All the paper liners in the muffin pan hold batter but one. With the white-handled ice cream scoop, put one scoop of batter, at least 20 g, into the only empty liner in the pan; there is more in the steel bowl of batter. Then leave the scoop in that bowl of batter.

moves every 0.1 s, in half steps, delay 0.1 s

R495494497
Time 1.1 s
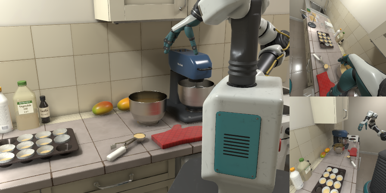C518 R535543519500600500409500541096t515488623i521606624m504606625r487607622l472604602e624539512

hold
R494496499
R490496502503498499500
R486498506505494498500
R483498511509492500500
R477500513509492500500
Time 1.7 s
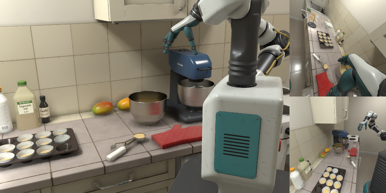C518 R534544520500600502408500540096t515488623i521606624m504606625r487607622l472604602e623539512

R473500517511490501500
R472502519513490500500
R468502522515486501500
R465504524517486502500
R459506526518486500500
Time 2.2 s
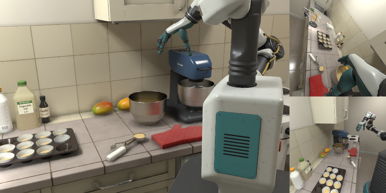C518 R529545525499599512405495531096t515488623i521606624m504606625r487607622l472604602e617546520

R455506526520484501500e456536533
R454506528521484502500e451542533
R449508525521484504500e434560540
R447510529521484504500e435558534
R446510526522486505500e433558528
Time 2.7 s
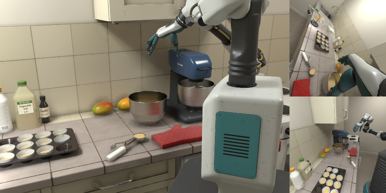C518 R519548534494596527402489516096t515488623i521606624m504606625r487607622l472604602e604557529

R442512524522486505500e431562525
R441514521522486505500e427564518
R441514519522488505500e426568513
R442518515521490507500e427570507
R444520512521492507500e428570499
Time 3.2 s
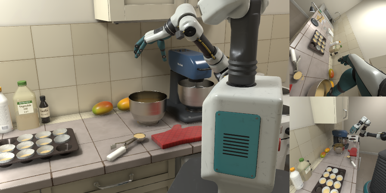C518 R505553541485589544401483501096t515488623i521606624m504606625r487607622l472604602e585573535

R447522511520492506500
R449522507520494506500
R453526505518496505500
R455530499516498504500
R459532497514500503500
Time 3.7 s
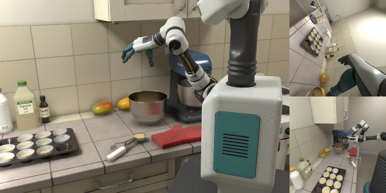C518 R492559545478580556403478492096t515488623i521606624m504606625r487607622l472604602e565592533

R463532492512502502500
R470534489511504501500
R473538486507506499500
R477542484504506500500
R478550482498508499500
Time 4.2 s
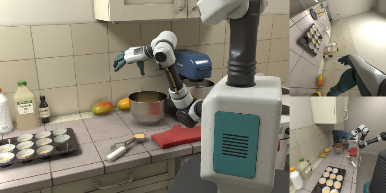C518 R483568544478574564403478492096t515488623i521606624m504606625r487607622l472604602e545609520

R477560479489512499500
R474574475480514499500
R472588472473518500500
R473598470467522499500
R475602466464524499500
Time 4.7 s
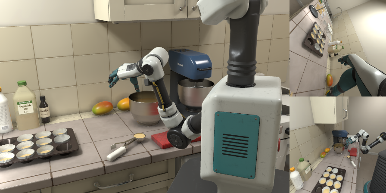C518 R477586539484581557403478504096t515488623i521606624m504606625r487607622l472604602e535624501

R478600464467524499500
R482596461468522497500
R487586460472522497500
R489578460475520496500
R494568461478518495500
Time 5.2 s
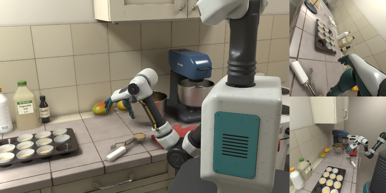C518 R472615529496595531406486532096t515488623i521606624m504606625r487607622l472604602e533635478

R496560464482516495500
R499548468486514497500
R500540470488510496500
R499530477490508497500
R500522482493506496500
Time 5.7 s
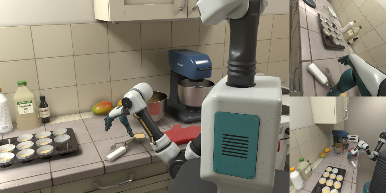C518 R471628521502598518410494544096t515488623i521606624m504606625r487607622l472604602e533638469

R502512488496504498500
R501502494498502499500
R500498496
hold
hold
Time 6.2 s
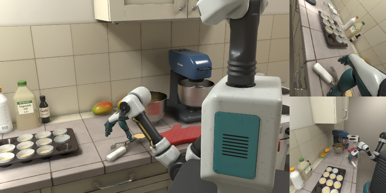C518 R471632519504599514412497547096t515488623i521606624m504606625r487607622l472604602e533639466

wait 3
R502494496
R503494495
hold
R500496496
hold
hold
R501502498t500505501i500495501m500495500r500495500l500497502
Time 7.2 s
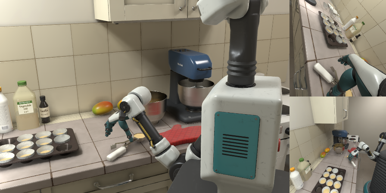C518 R472631518504599514412497547096t515488623i521606624m504606625r487607622l472604602e533639465

R501510498
R499526497m500495500r500495500l500497502
R499536497t500505501i500497500m500499500l500498501
R499542497500502500500t500501500i500499500m500499500
R501542498m500499500
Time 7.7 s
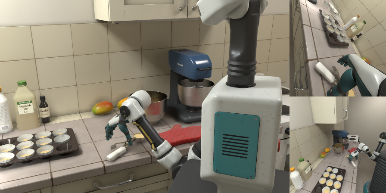C518 R471636518504599514412497547092t515493624i521600625m504601625r488601622l472601604e536641464

R499538497i500501500
R501530498
R501520498
R502512496
hold
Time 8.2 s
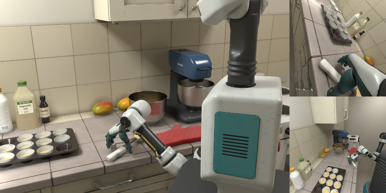C518 R471645518504599514412497548091t515494624i521600625m504600625r488601622l472600605e541643462

hold
hold
Rt500506500i500495500m500495500r500495500l500499500
hold
Rt500506500i500495500m500495500r500495500l500501500
Rt500505500i500501500m500495500r500495500l500496502
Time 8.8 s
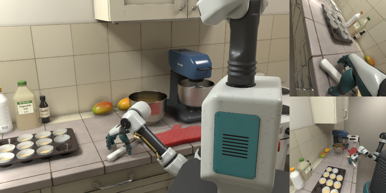C518 R471646518504599514412497548082t515499624i521596625m504596625r488597622l472599605e542643461

Rt500506500m500495500r500495500l501485505
Rt500506500m500495500r500495500l501500500
Rt500505500i500501500m500501500r500495500l500498501
Rt500505500r500495500l500492501
Rt500505500r500495500l500488502
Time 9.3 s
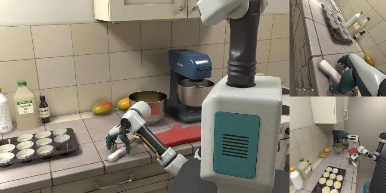C518 R471646518504599514412497548073t515507624i521598625m504592625r488589622l472595607e542643461

Rt500505500r500501500l500491501
Rt500504500r500502500l500494500
Rt500504500r500502500l500494500
Rl500494500
Rt500503500l500494500
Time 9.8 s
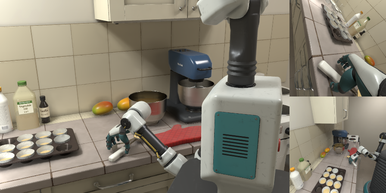C518 R471646518504599514412497548068t515513624i521598625m504594625r488589622l472579609e542643461

Rt500503500l500494500
Rl500494500
Rt500503500l500494500
Rt500506499i500495501m500497500l500519500
Rt500502500i500495500m500495500r500495500l500511502
